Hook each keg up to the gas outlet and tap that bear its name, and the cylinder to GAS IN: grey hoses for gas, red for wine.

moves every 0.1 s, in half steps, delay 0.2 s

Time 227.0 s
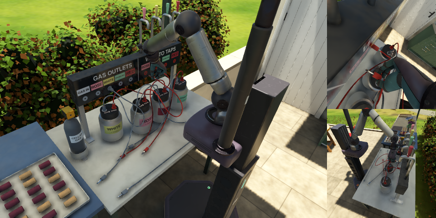C539 R497675543480597491569521569010t515535624i523562625m506558625r490543556l478542551e530569464

hold
hold
R502498502
R498498508
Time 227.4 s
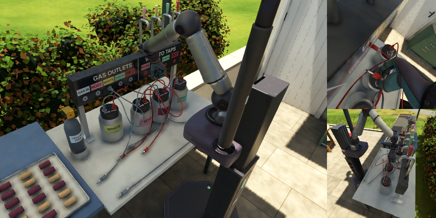C539 R497675543480597491569521569010t515535624i523562625m506558625r490543556l478542551e530569464

R492500514498502498500
R486500518498504498500
R484500518498504498500
R484500516
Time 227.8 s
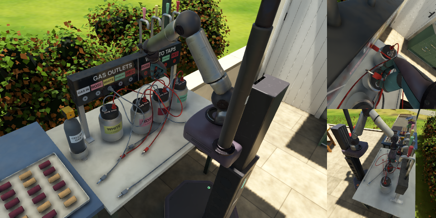C539 R497675544480598491570521569010t515535624i523562625m506558625r490543556l478542551e529569465

R486500516500502500500
R488500514
R490500514
R494498510
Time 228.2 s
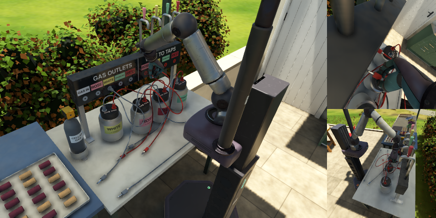C539 R494675547481598490571521567010t515535624i523562625m506558625r490543556l478542551e527572467

hold
hold
hold
R502500500
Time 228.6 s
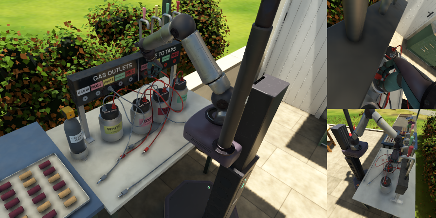C539 R492675548481598490571521567010t514535624i523562625m506558625r490543556l478542551e526573469

hold
hold
R500498502
R498498504
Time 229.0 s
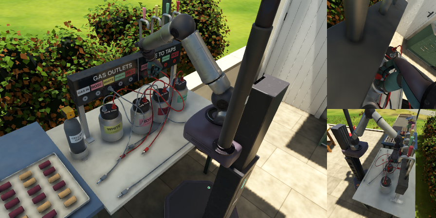C539 R492675548481598491571521567010t514535624i523562625m506558625r490543556l478542551e526573469

R496498508
R492498510
R488498512
R486498514500502500500
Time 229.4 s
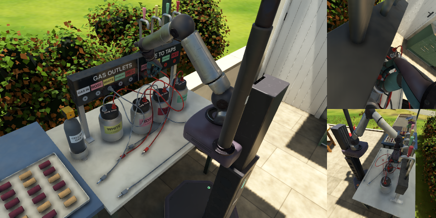C539 R491675549481598491571521567010t514535624i523562625m506558625r490543556l478542551e525573469

R482496516500504500500
R478494518
R480496516498504500500
R480494516500504502500
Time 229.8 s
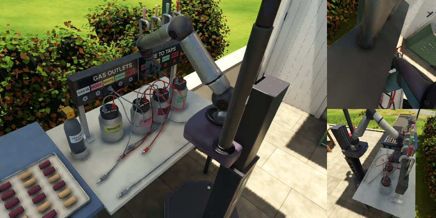C539 R489675551481598490572520566010t513535624i523562625m505558625r490543556l478542551e524575471

R478494518
R476496518
R478496518
hold
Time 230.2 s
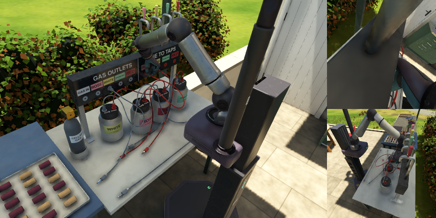C539 R488674552482598490574521564010t511536624i523562625m505559625r490543556l478542551e522578472

hold
hold
R492496504
R500496498
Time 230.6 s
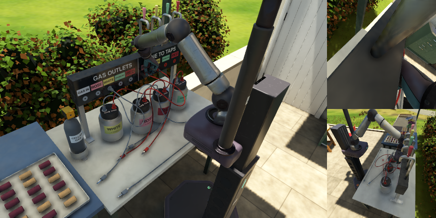C539 R487675554482598490574521564010t511536624i523562625m505559625r490543556l478542551e521579473

R508496492
R508496490
hold
hold
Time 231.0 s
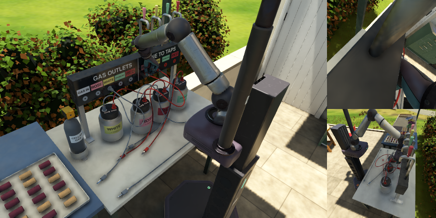C539 R487675553481598490574521564010t513536624i523562625m506559625r490543556l478542551e522577472

hold
R504496496i498486495
R502496498t503518493i499490497m500492496r500499502l500499501
Rt502504498i500498499m500500499r500498506l501498505
Rt501493500i500503500m501506500r500499506l501498507
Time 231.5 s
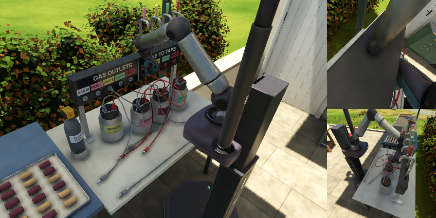C539 R487674553481598491573521565010t514536624i524562626m506559625r490543556l478541551e522577472

Rt501492500i499503499m500507500r500498508l501499506
Rt501491501
Rt500496501i499501500l500500502
Rt500499500
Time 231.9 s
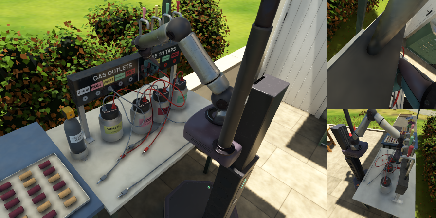C539 R487674553481598490573521565023t515528624i523566625m506566625r490540565l479539558e522577472

R508498496t500505499m500499500
R518496488t501511498i500496499m500496499r500500499l500500499
R532490474t500501500i501498500m500498500r500500501l500500501
R546484460t500505499i500496499m500497499r500500499l501500500
R556474448t499496501i501500500m500500501r500500501l500500501
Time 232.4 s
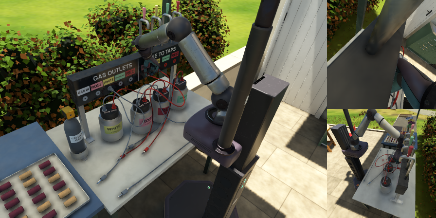C539 R488674552481598490573521565020t515531624i523566625m506565625r490540566l479539559e523576471

R564464436
R566454422500502498500i500501501
R568450406502504496500e580440434
R566450390502510496500t500499500
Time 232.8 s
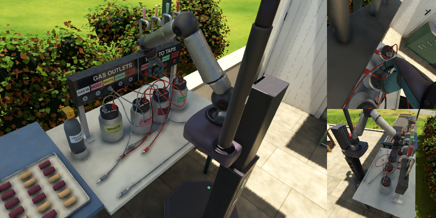C539 R497670543480598491574521565018t515531624i524564625m506564625r490540566l478539559e532567462

R566454382502520496500
R568462380502532494500
R572472382502540494500
R576484394502544494500
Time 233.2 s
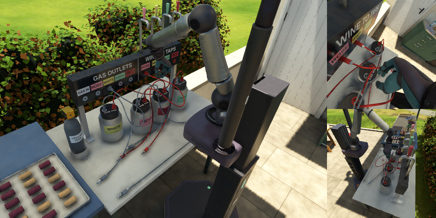C539 R506662528481598493577519561019t515530624i524564626m506564626r490540566l478539559e543560453

R578496410502548492500
R582510432502550492500
R582524456502550492500
R584536478500550494500
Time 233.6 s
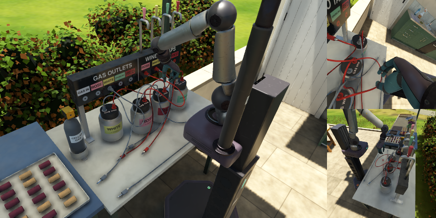C539 R518659510483599499590516542020t515529624i524564626m506564626r490540566l478539559e557555447

R586548498500550494500
R588556516500550494500
R586564528500550494500
R586570538498548494500
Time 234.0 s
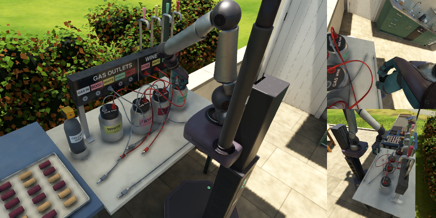C539 R533666505488599504599511511020t515529624i524564626m506564626r490540566l478539559e556555447

R586576546498548494500
R584580552498548494500
R582582556500550494500
R580586560500550494500
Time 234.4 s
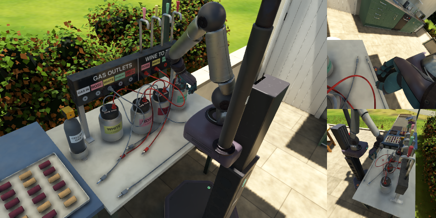C539 R546676510492600506599508487020t515529624i524564626m506564626r490540566l478539559e546558452

R578588560498550496500
R574590558498548496500
R568592554498548496500
R562594550498548496500
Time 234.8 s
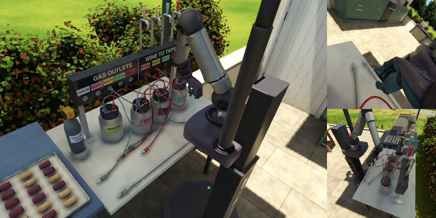C539 R559690520498600507591505459020t515529624i524564626m506564626r490540566l478539559e530570469

R556596548498548496500
R550600544498548498500e510598622
R546604540498550498500
R540610534498548500500
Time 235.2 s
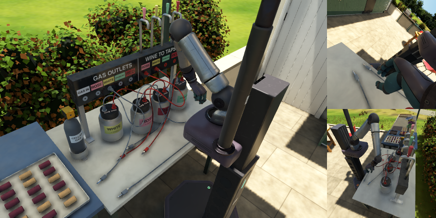C539 R569706529502600505576502436020t515529624i524564626m506564626r490540566l478539559e525585490

R534616528498548500500
R524616520500542500500
R516606512500532500500
R508582504502520502500
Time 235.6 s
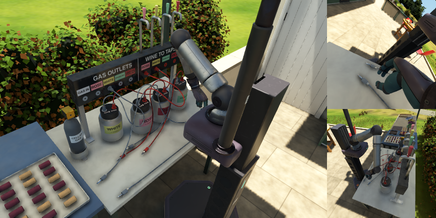C539 R576726536505600502553500415020t515529624i524564626m506564626r490540566l478539559e530607512

R504548500
hold
hold
R500500500500500500500
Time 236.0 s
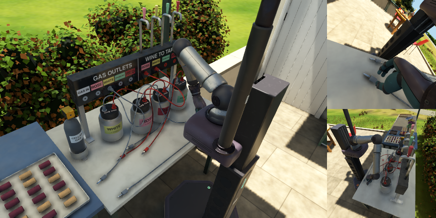C539 R578739537505600502542500409020t515529624i524564626m506564626r490540566l478539559e533616517

hold
hold
R500512500500506500500
R498524500500512500500
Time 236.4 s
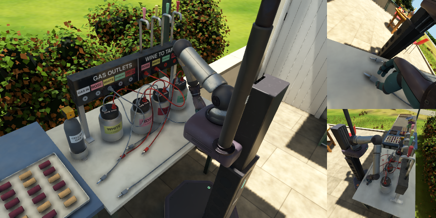C539 R578739537505600502542500409020t515529624i524564626m506564626r490540566l478539559e533616517

R498534498
R498534498
R500530498
R500526498
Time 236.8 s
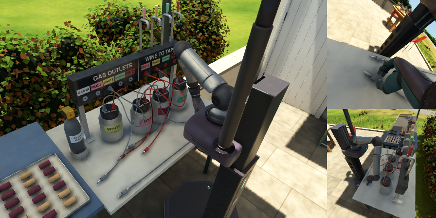C539 R577743537505600502538500407020t515529624i524564626m506564626r490540566l478539559e533619519

R502518500
R502512500
hold
hold
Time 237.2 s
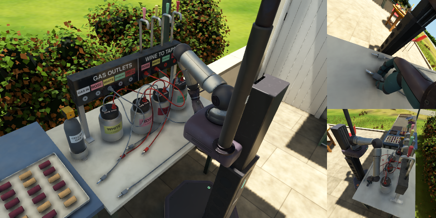C539 R577747537505600502537500407020t515529624i524564626m506564625r490540566l478539559e534623520

Rm501501500
hold
hold
R500502498t500505500i500494499m500496500
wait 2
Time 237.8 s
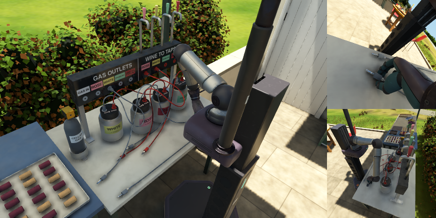C539 R577748537505600502537500407020t515530624i524564626m507564625r490540566l478539559e534623520

Rt500500499i500501500m500496501
Rm500496501
Rm500495500
Rt501506499i500497499m500500499
